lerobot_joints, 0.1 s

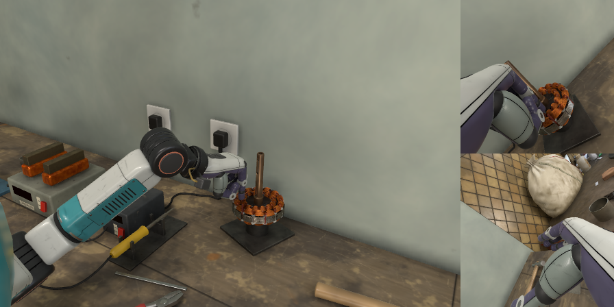R joints 41 21 -50 137 -7 -74 134, 489 68 230, 47 88 -9, 87 -48 -11, 93, tips 15 -10 122, 21 103 119, 4 105 123, -13 105 119, -28 101 98. L joints -8 54 45 109 47 -67 16, 453 606 133, 33 10 -94, -84 -42 -34, 0, tips 21 -45 80, 18 -50 119, 6 -36 87, -9 -31 78, -20 -33 71. Torso joints 329. Camera 257 -107 586, 21 88 -43, 97 -23 1
{"right_j1.pos": 41.0, "right_j2.pos": 20.7, "right_j3.pos": -49.9, "right_j4.pos": 137.2, "right_j5.pos": -6.7, "right_j6.pos": -73.6, "right_j7.pos": 134.5, "right_grip.pos": 100, "right_thumb_x.pos": 14.8, "right_thumb_y.pos": -9.7, "right_thumb_z.pos": 122.0, "right_index_x.pos": 21.3, "right_index_y.pos": 103.4, "right_index_z.pos": 119.1, "right_middle_x.pos": 3.9, "right_middle_y.pos": 105.1, "right_middle_z.pos": 122.9, "right_ring_x.pos": -12.6, "right_ring_y.pos": 105.4, "right_ring_z.pos": 119.5, "right_little_x.pos": -28.4, "right_little_y.pos": 101.5, "right_little_z.pos": 98.4, "left_j1.pos": -8.0, "left_j2.pos": 53.7, "left_j3.pos": 44.5, "left_j4.pos": 108.6, "left_j5.pos": 47.0, "left_j6.pos": -67.0, "left_j7.pos": 16.3, "left_grip.pos": 0, "left_thumb_x.pos": 21.4, "left_thumb_y.pos": -45.0, "left_thumb_z.pos": 80.4, "left_index_x.pos": 18.2, "left_index_y.pos": -49.7, "left_index_z.pos": 119.3, "left_middle_x.pos": 6.1, "left_middle_y.pos": -36.4, "left_middle_z.pos": 86.7, "left_ring_x.pos": -8.9, "left_ring_y.pos": -31.4, "left_ring_z.pos": 78.1, "left_little_x.pos": -19.5, "left_little_y.pos": -32.5, "left_little_z.pos": 70.8, "t1.pos": 328.5}

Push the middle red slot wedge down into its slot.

{"right_j1.pos": 41.0, "right_j2.pos": 20.7, "right_j3.pos": -49.9, "right_j4.pos": 137.2, "right_j5.pos": -6.7, "right_j6.pos": -73.6, "right_j7.pos": 134.5, "right_grip.pos": 100, "right_thumb_x.pos": 14.8, "right_thumb_y.pos": -9.7, "right_thumb_z.pos": 122.0, "right_index_x.pos": 21.3, "right_index_y.pos": 103.4, "right_index_z.pos": 119.1, "right_middle_x.pos": 3.9, "right_middle_y.pos": 105.1, "right_middle_z.pos": 122.9, "right_ring_x.pos": -12.6, "right_ring_y.pos": 105.3, "right_ring_z.pos": 119.5, "right_little_x.pos": -28.4, "right_little_y.pos": 101.5, "right_little_z.pos": 98.4, "left_j1.pos": -8.0, "left_j2.pos": 53.2, "left_j3.pos": 44.2, "left_j4.pos": 108.5, "left_j5.pos": 46.6, "left_j6.pos": -66.5, "left_j7.pos": 16.2, "left_grip.pos": 0, "left_thumb_x.pos": 20.7, "left_thumb_y.pos": -45.3, "left_thumb_z.pos": 80.3, "left_index_x.pos": 18.2, "left_index_y.pos": -49.5, "left_index_z.pos": 119.5, "left_middle_x.pos": 6.6, "left_middle_y.pos": -36.4, "left_middle_z.pos": 86.7, "left_ring_x.pos": -9.1, "left_ring_y.pos": -31.3, "left_ring_z.pos": 78.1, "left_little_x.pos": -19.5, "left_little_y.pos": -32.3, "left_little_z.pos": 70.8, "t1.pos": 328.5}
